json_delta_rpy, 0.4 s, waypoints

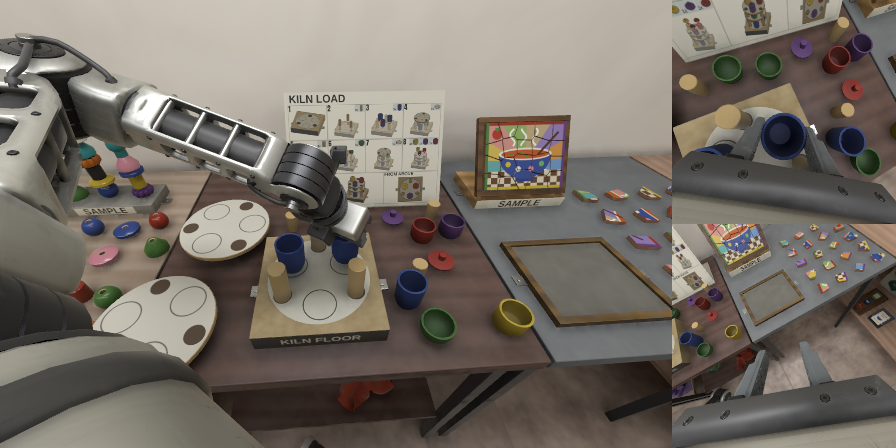R 371 -367 292, 61 19 -77, 30 -95 0, 44. L 422 214 122, 50 0 -87, 0 -100 0, 53. Base. Head 32 43. Camera 111 44 473, 63 39 -68, 53 -85 0

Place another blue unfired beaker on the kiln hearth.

{"right": {"position": {"x": -0.9, "y": 0.0, "z": 0.0}, "rotation": {"roll": -0.1, "pitch": 0.1, "yaw": 0.0}}, "left": {"position": {"x": 0.3, "y": 0.1, "z": -20.3}, "grip": 0.44}, "head": {"pan": 0.1, "tilt": -0.1}}
